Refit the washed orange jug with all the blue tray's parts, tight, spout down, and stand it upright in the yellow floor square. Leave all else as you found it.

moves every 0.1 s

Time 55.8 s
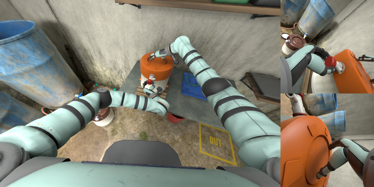C553 R532599400502584554401495511081t504492603i514589604m505586606e575571308 L517613357529504596591467474029t512481604i521438605m505440605e458585307

Lt504473490m500515494
Lt503479494i498512498m500511496
L499499502t501493499i499504500m500504499
L499499501500500500500t500501500i500499500m500499500
L499499502502502499500t500501500
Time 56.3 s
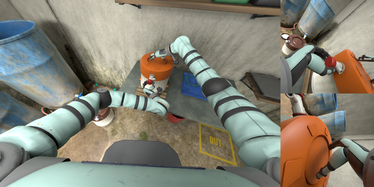C553 R532599400502584554401495511081t505492603i514589604m505586606e575571308 L516613356529503596591467473033t511482604i520437606m504438605e458585307

L498500504503504499500t500501500i501498500m500499500
L498500504502503500500t500502500i500498500m500498500
L499500503500501497500t501506500i500495500m500495500
L500500502493500480500t502510500i500493500m501490500
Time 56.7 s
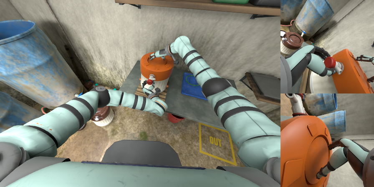C553 R532599400502584554401495511081t505492603i514589604m505586606e575571308 L516613357533500595589465469038t511485604i521434606m504436605e457584308

L499501502486500462500t501508500i500495500m501494500
L499500502484500454500t501503500i499499500m501498500
L499500502483500453500
L499500502483501453500
